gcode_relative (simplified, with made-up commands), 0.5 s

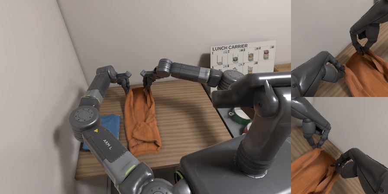R 664 43 117, 1 17 -98, 99 10 3, 0, tips 16 43 123, 24 55 126, 6 52 125, -10 43 56, -22 42 51. L 693 157 118, -6 -17 -98, -86 51 -4, 0, tips 15 -34 125, 23 -49 125, 9 -51 126, -11 -43 56, -22 -42 51. Base. Camera -56 268 764, 69 -20 -69, -32 -95 -4

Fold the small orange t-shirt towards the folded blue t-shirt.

T1 G91 G1 X0.9 Y-0.8 Z-0.4 A0.0 B0.1 C0.0 S0.4
T2 G91 G1 X0.5 Y-0.3 Z-0.6 A0.3 B0.0 C0.0 S0.0
M100 (base) -34.4 7.0 0.0
